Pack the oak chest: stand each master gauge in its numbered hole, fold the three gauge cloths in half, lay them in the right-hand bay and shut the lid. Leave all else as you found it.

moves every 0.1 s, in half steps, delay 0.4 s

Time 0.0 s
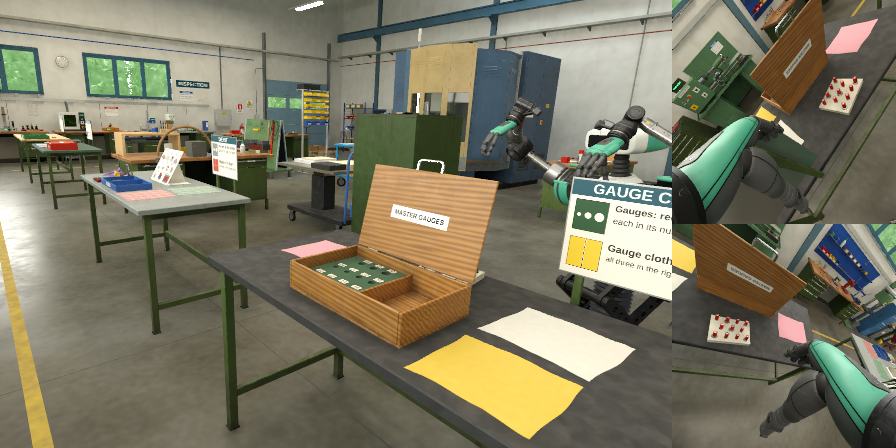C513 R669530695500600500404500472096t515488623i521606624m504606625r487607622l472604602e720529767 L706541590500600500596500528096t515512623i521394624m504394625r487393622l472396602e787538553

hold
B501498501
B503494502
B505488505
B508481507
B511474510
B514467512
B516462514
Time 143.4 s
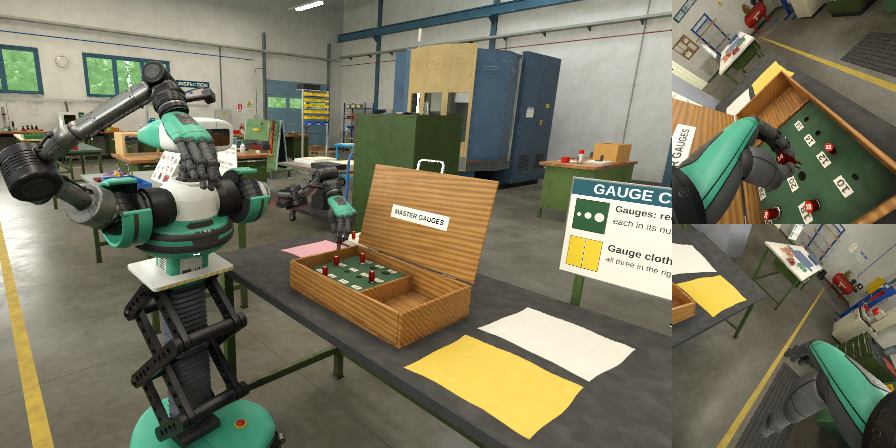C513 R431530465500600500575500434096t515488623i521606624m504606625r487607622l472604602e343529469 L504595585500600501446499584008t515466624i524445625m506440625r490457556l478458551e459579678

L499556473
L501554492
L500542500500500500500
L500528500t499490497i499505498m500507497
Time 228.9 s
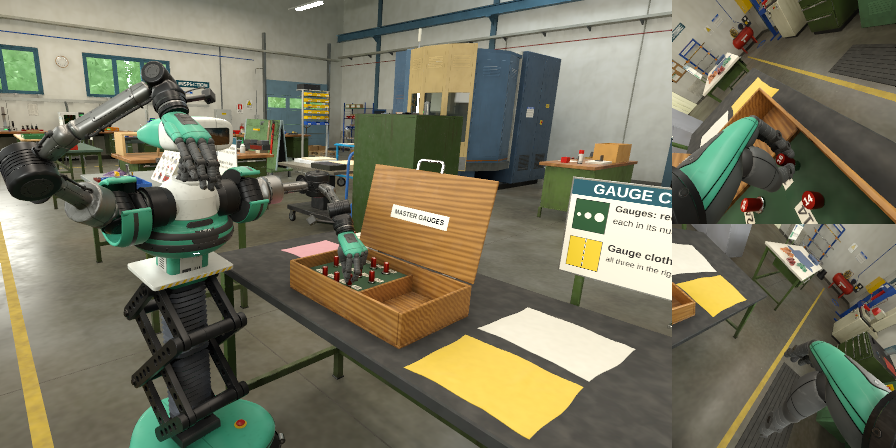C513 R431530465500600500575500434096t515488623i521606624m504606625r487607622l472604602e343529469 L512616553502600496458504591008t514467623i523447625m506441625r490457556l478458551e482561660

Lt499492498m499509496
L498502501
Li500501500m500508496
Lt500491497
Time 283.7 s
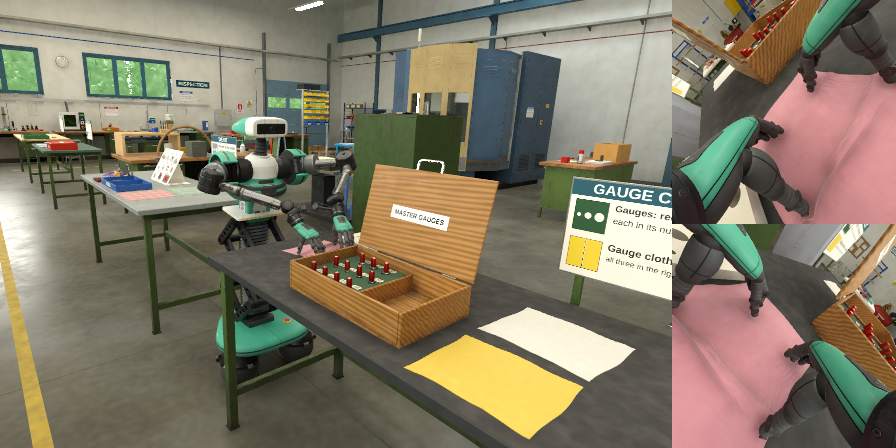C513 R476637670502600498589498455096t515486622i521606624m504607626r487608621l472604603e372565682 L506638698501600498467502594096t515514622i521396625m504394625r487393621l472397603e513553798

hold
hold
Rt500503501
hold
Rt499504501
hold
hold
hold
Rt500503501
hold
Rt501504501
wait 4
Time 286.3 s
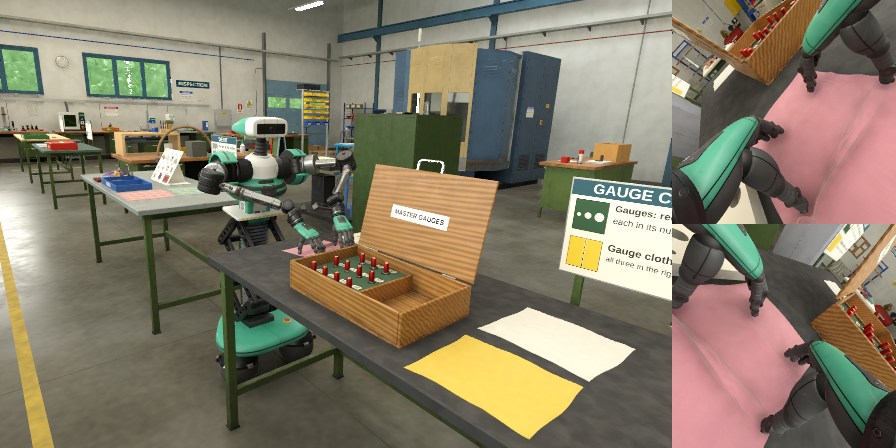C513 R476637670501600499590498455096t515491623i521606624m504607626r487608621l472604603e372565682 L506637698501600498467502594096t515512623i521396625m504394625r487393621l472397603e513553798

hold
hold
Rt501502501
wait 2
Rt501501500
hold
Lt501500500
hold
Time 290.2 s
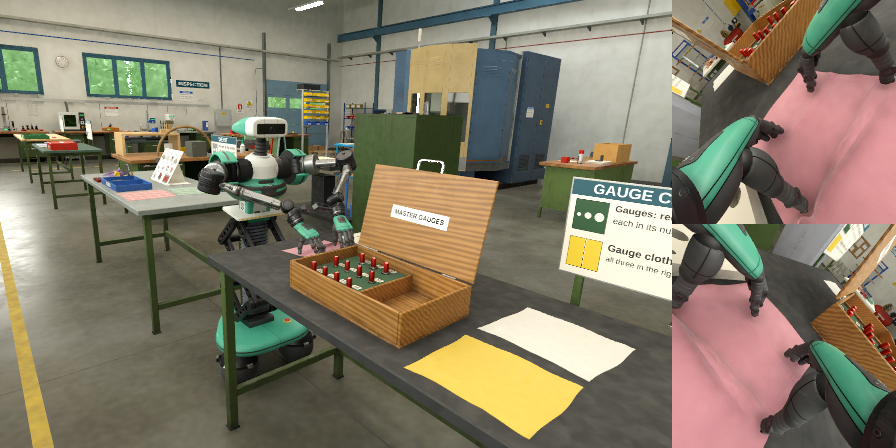C513 R476637670501600499590498455096t516491623i521606624m504607626r487608621l472604603e372565682 L506637698501600498467502594096t515512623i521396625m504394625r487393621l472397603e513553798

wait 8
L500502500t500499500
R500502500
R502502499 L504502495
R505504496 L508502491
R507504492 L512502486t500497501m500499500
R507504489 L513502485
R509504488t500502501m499502499 L514504482t500496501
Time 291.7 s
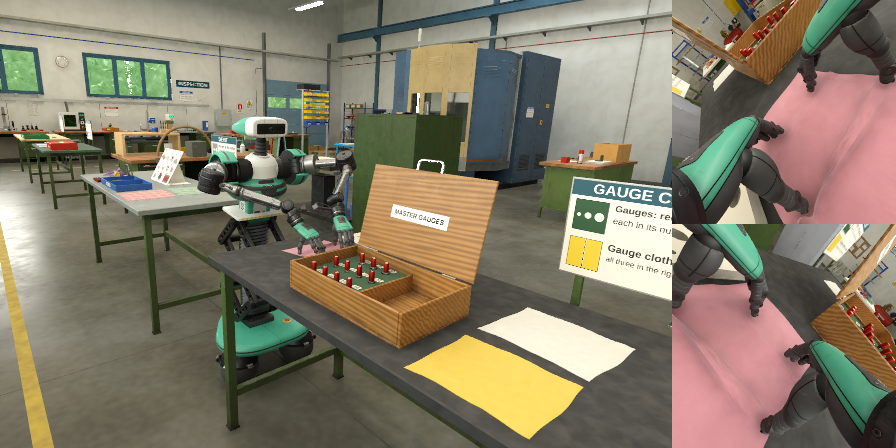C513 R476637670502600498590498455096t516491623i521606624m504607626r487608621l472604603e372565682 L506638698501600498467502594096t515513623i521396625m504394625r487393621l472397603e513554798

R509504488 L514502482m500498500
R509504488m499502499 L515502483
R509502488t498504501 L513504485t500496500m499497499
R508502491 L510502487m500500499
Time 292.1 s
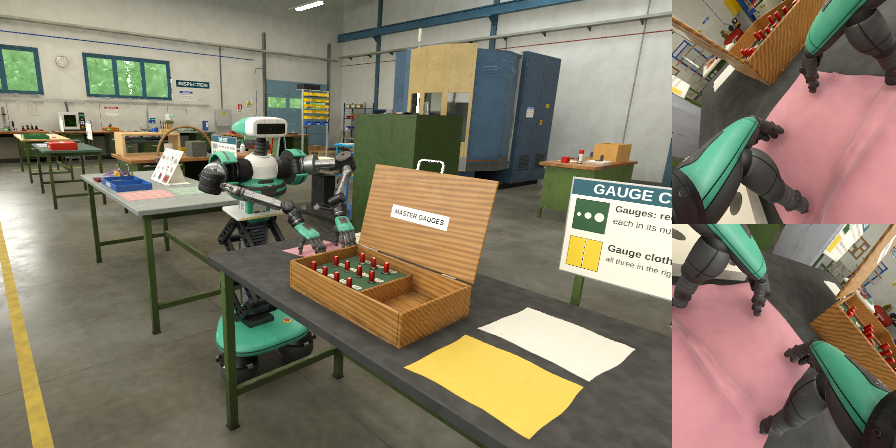C513 R477637669502600498590498456096t516490623i521606624m505605626r487608621l472604603e373565682 L508638695501600498467502594096t515512623i521396625m504395626r487393621l472397603e512554796

R505504494 L508502491
Lm500499500
R500502497m500500501 L503502498t499497501
Rt498503500
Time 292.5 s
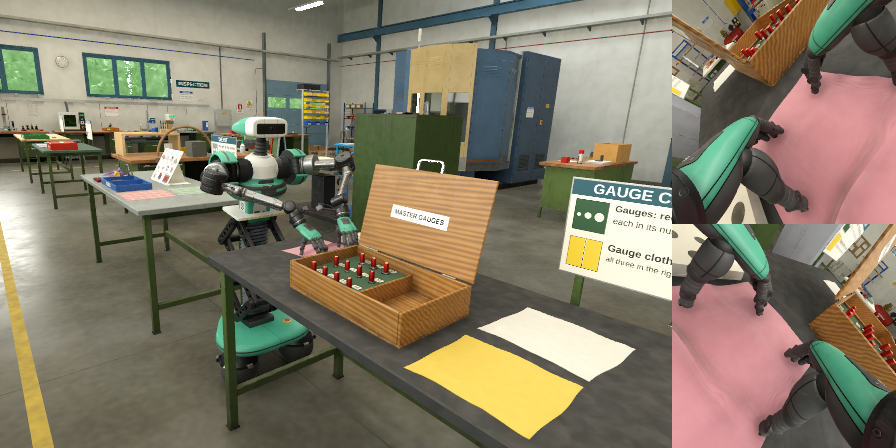C513 R478637667501600499589498455096t516489623i521606624m504607625r487608621l472604603e374566683 L510638692501600498467502594096t516511623i521396625m504394625r487393621l472397603e511555794

Rm501500501
hold
Lt499498500
R502500499 L502498499
R502498499t499502501 L502494499t498498500
R502492499m500500499 L500488500t498497501
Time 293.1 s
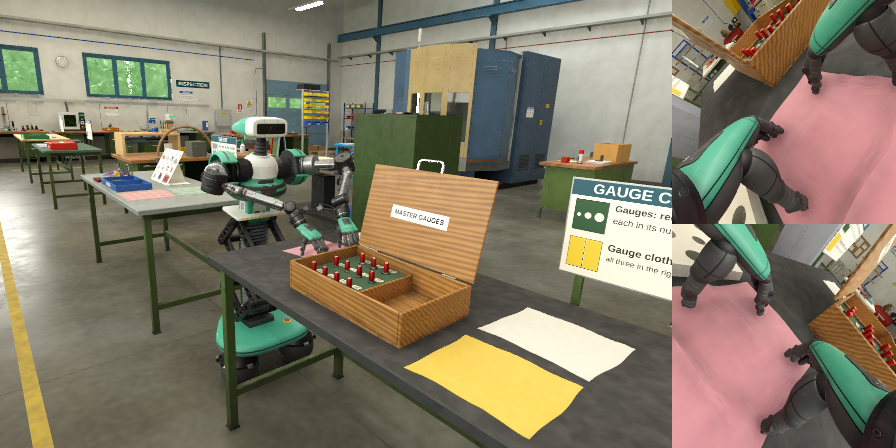C513 R479637666502600498589498455096t515491623i521606624m504606626r487608621l472604603e375566683 L511638691501600498467502594096t516510623i521396625m504393625r487393621l472397603e511556793

R500486500 L498482501t500501501m500501500
R498482501t500499500 L493480508t501503500e501482507
R495484504t501496500 L487484513t501504500
R491486507 L482490519
R487492513t501497500 L480496523
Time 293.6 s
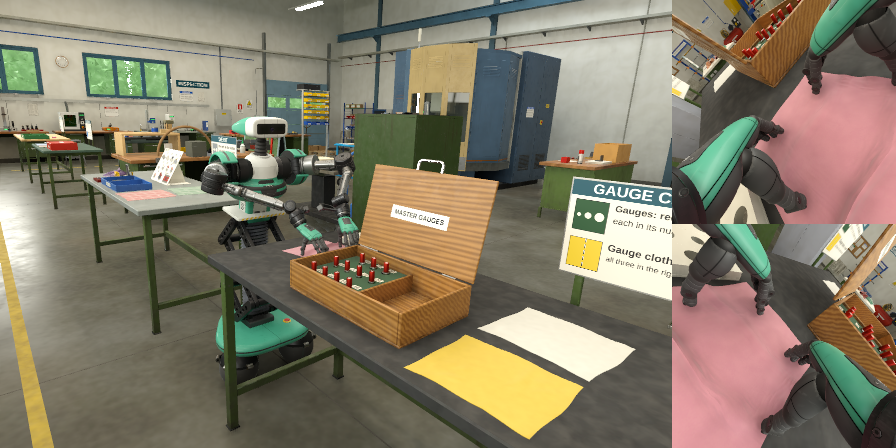C513 R479637666501600499589498455096t514492623i521606624m504606626r487608621l472604603e375566683 L511637691501600498467502594096t514508623i521396625m504393625r487393621l472397603e511555794

R488496514 L483498521
R490498510 L488498514502500499500
R494498505 L493498508
L497498502
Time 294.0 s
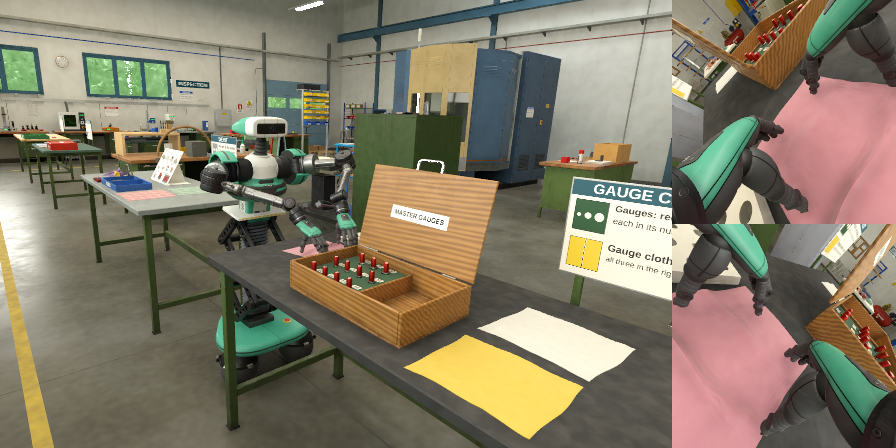C513 R478634667502600498589498455096t515489623i521606624m504606625r487608621l472604603e374564683 L509634694501600498467502594096t515512623i521396625m504394625r487393621l472397603e511552796

hold
hold
hold
hold
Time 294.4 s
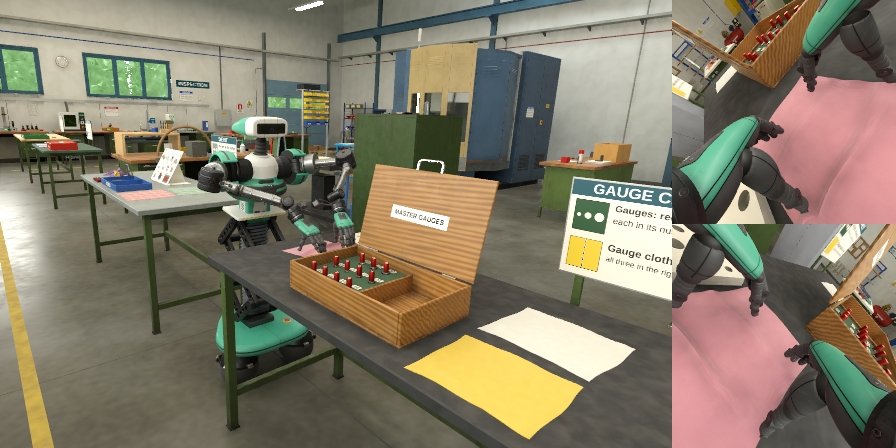C513 R476633669502600498589498455096t515488623i521606624m504606625r487608621l472604603e371564682 L507633697502600499467502594096t515512623i521396625m504394625r487393621l472397603e512552798

R501500502
hold
hold
hold
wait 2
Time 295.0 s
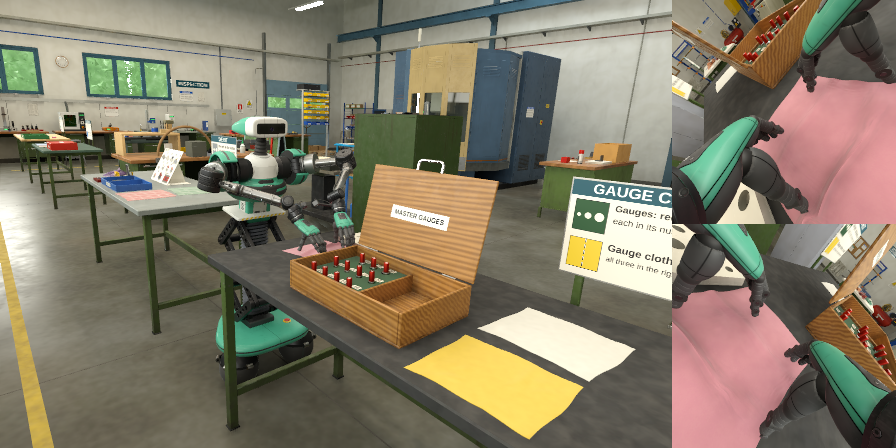C513 R476633669502600498589498455096t515488623i521606624m504606625r487608621l472604603e372564682 L506633697501600499467502594096t515512623i521396625m504394625r487393621l472397603e512552798

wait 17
R495508506 L493508508
R491516512 L488516514
R490520510 L490520513
R495516504 L496514505
R500512500 L498512501
L500510500
R501502502
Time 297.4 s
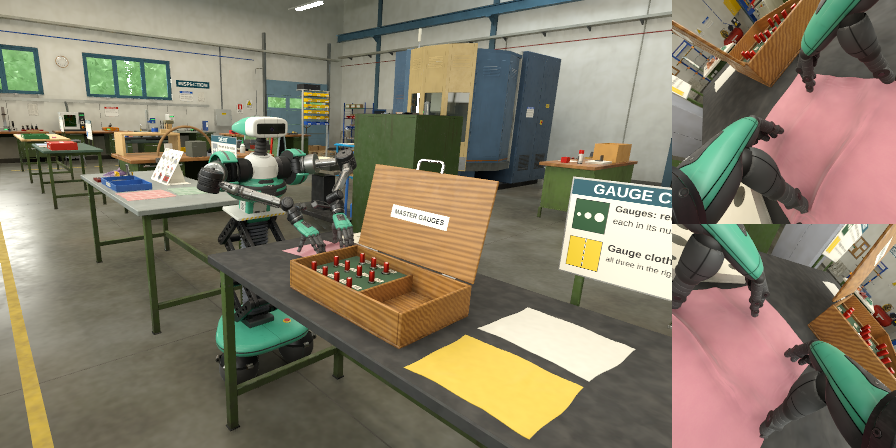C513 R475635670502600499589498455096t515488623i521606624m504606625r487608621l472604603e371564682 L505635698502600499467502594096t515512623i521396625m504394625r487393621l472397603e513552798

hold
R500502500
hold
Rt501501501
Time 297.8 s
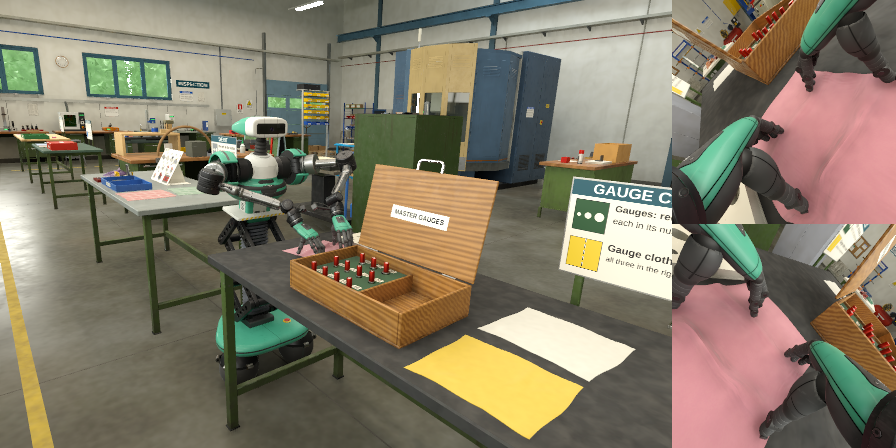C513 R475637670501600499589498455096t515487623i521606624m504606625r487608621l472604603e371565682 L505638699501600499467502594096t515513623i521396625m504394625r487393621l472397603e513554798

Rt500507502i500497501m500495500r500495500l500497502 Lt500491502i500504501m500505501r500505500l500503502
Rt500512501i500491501m500489500r500489500l500492504 Lt500486502i500510501m500510501r500511500l500508504
R500502500t500512502i500489501m500487501r500487500l500490505 Lt500484501i500511500m500512500r500513500l500510505
Rt501516501i500488500m500487500r500487500l500490504 Lt500486501i500508499m500511500r500513500l500511504
Rt501516501i500489500m500488500r500488500l500495502 Lt500488500i500508499m500511500r500512500l500504502
Rt501506501i500499500m500499500r500496500l500499501 Lt500488501i500504500m500503500r500505500l500502501
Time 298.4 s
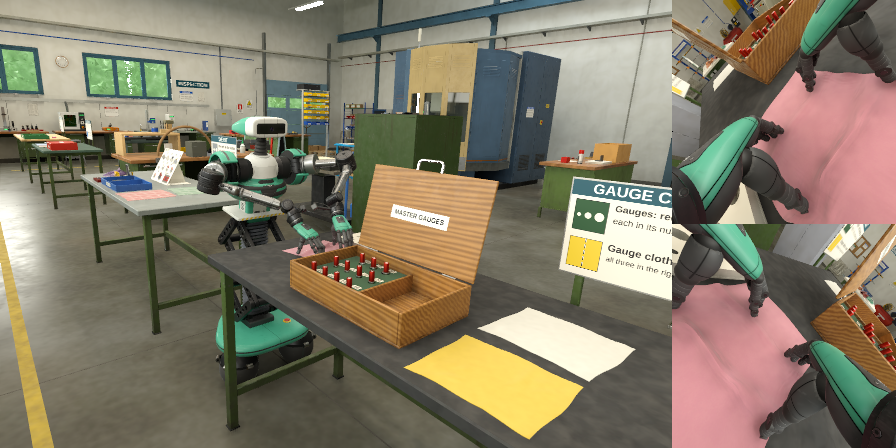C513 R475637670501600499590498455096t515487623i521606624m504606625r487607621l472603603e371565682 L505638699501600499467501594096t515512623i521396625m504394625r487393621l472397603e513554798

Rt501523501i500492500m500496500r500497500l500497500 Lt501473498i500512500m500507499r500503500l500501500
Rt502538497i499484499m500492499r500498500l500496500 Lt503459493i500519499m500510499r500502500l500504500
Rt503546493i499480498m500489499l500498500 Lt503460492i500519498m500512499r500504500l500505500
Rt504540491i500483498m500489499r500495500l499498499 Lt502476493i500516497m500514499r500509500l500507499
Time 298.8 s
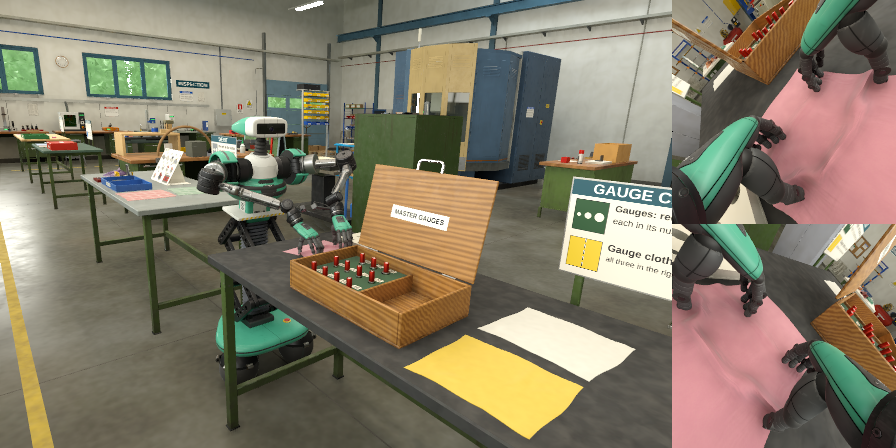C513 R475637671501600499590498455077t514498624i521589626m504590625r488589621l472590609e371565682 L505637699501600499467501594075t515499624i521410625m504408626r488411621l472411609e513553798

Rt502522493i500486497m500486499r500490500l499494499 Lt500496499i500510498m500512499r500513500l499510498
Rt500501501i500492499r500485500l500488498 Lt499507504i500504500r500515500l499513498
Rt499491504i500498500m500491500r500485500l500487499 Lt499511505i500499501m500505500r500511500l499509499
Rt499489505i500501502m500494501r500488500l500489500 Lt499510504i500497502r500507500l500506500
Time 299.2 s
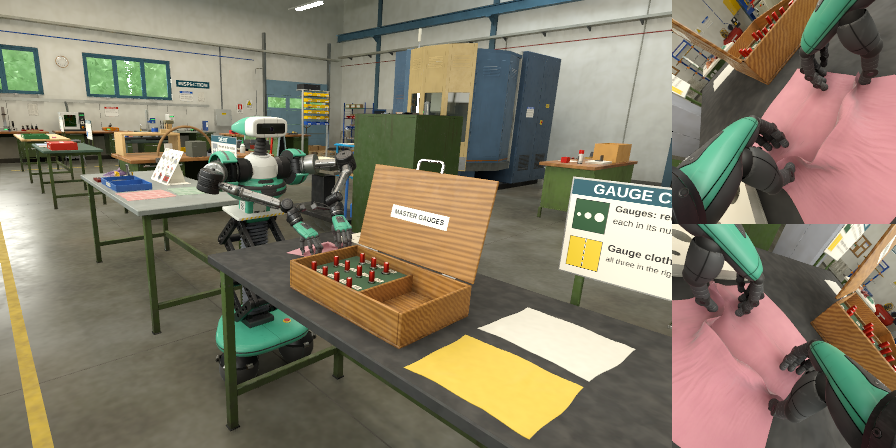C513 R475637671501600499590499455037t515526623i520574625m505582624r488586621l473584611e371565682 L505637699502600499467502594022t517461619i521428625m504420625r488415621l473417611e513554798

Rt499490504i500502502r500492500l500493500 Lt499507502m500501501r500505500l500504500
Rt499493502i500502501l500496500 Lt499505502
Rt499495501r500497500l500497500 Lt499504502l500502500
Rm499496499r500498500 Lr500501500
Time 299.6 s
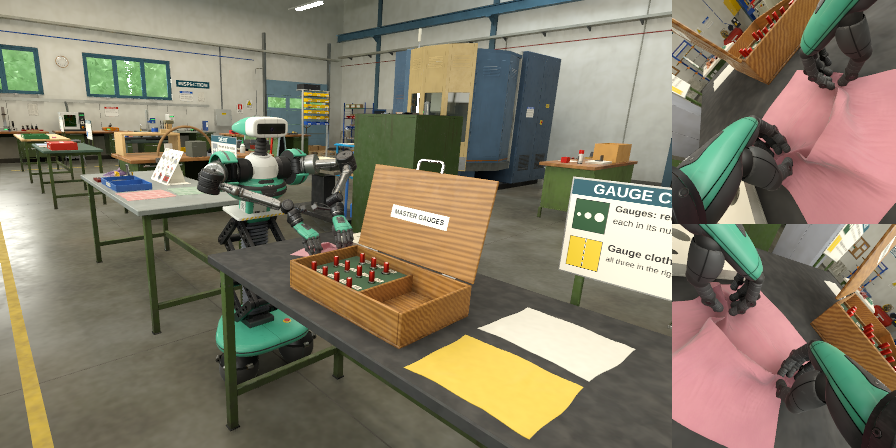C513 R476637670502600498590498456008t517544619i520562623m505571624r488573621l473574609e371565682 L505638699501600499467502594011t517459620i521437623m504430624r488430621l472429609e513554798

Rt500496501l500498500 Lm500501500r500502500l501502500
Rm500497500
Lm500501500
Rt499495501 Lr500501500l500501500
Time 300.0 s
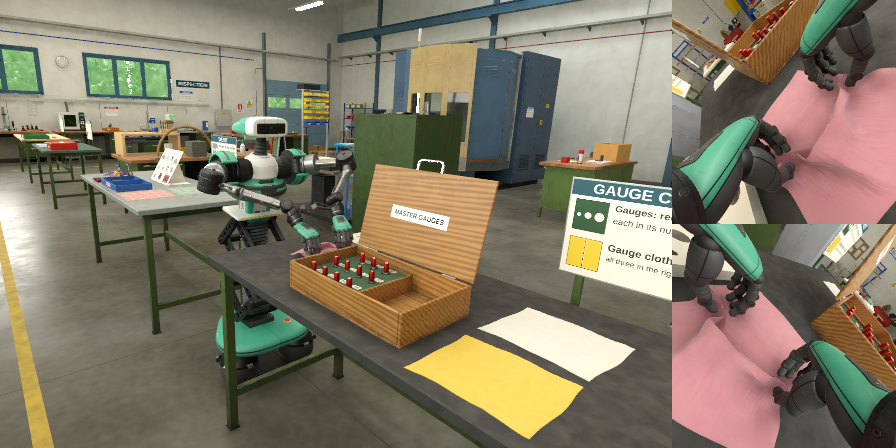C513 R476637670502600498590497456019t516533623i520564625m505570625r488562621l472565609e371565682 L505637699501600498467502594018t516467623i521436625m504432625r488436621l472434609e513554798

L498502501
R498496501 L498494501
R498488501i500501500 L498484501t500504501e497484500
R498474501t500497501 L498470501
R495464504499500498500t500496501i500504501m500503500r500509500l500509500 L494460505497500500500
R488468517496500495500t500491501i500509501m500508500r500514500l500511500 L483468524493500498500t500507500i500495500m500496500r500490500l500491500
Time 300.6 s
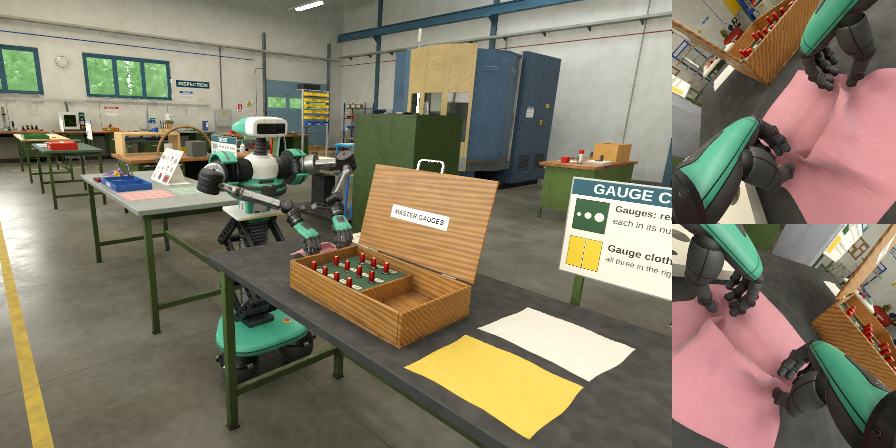C513 R475637670502600498590497455020t516532623i520565625m504567625r488561621l472563609e371565682 L505637699501600499467502594018t515467623i521435625m504433625r488438622l473437609e513553798

R477480533494500489500t500486500i500514500m500513500r500518500l500513500 L468482540489500496500t500513500i500489500m500491500l499485500
R469490545493500485500t500485500i500515500m500515500r500513500l500517500 L460496549486500495500t500517500i500485500m500486500r500486500l499481500
R466496547492500483500m500510500r500510500 L457498549486500495500t500514500i500486500m500487500r500484500l500485500
R470504543493500485500 L457502549486500495500t500509500i500492500e513514543
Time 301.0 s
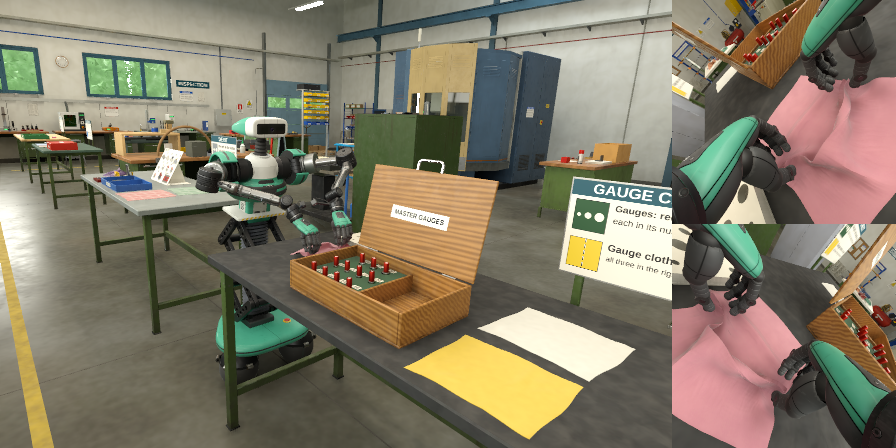C513 R475632671502600498589497455027t515526624i521568625m504568625r488566621l472568610e370564682 L504631699502600497467503594022t515470624i521434625m504433625r488438622l473437609e513550800

R477512538496500488500t500498500 L460506546486500495500e510516535
R486516524497498492500 L470514533490500497500
R493518511e496506501 L484520518496500498500
R498516501 L494520505
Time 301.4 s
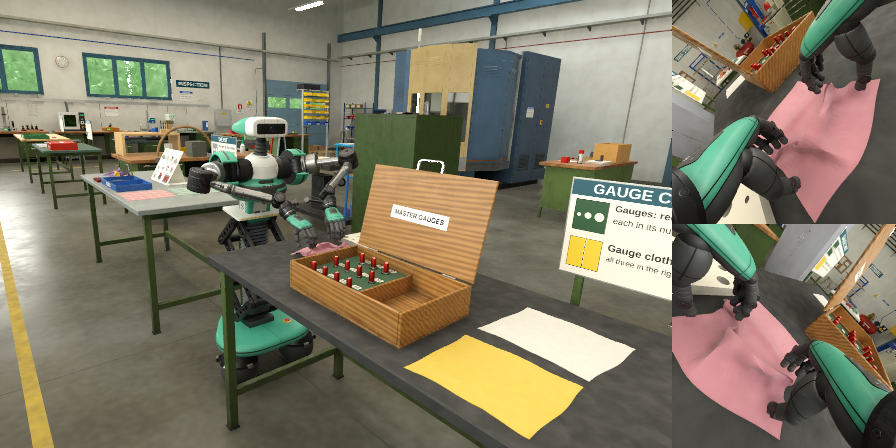C513 R470630678511599493589487456057t515511624i521583626m504583625r488582622l472585610e361564682 L497630708505599489467512594052t515487624i521419625m504419625r488422622l472417610e516551809

R500516500 L498520501
R500516500 L500518500
R500514500 L500516500
R500512500 L500512500
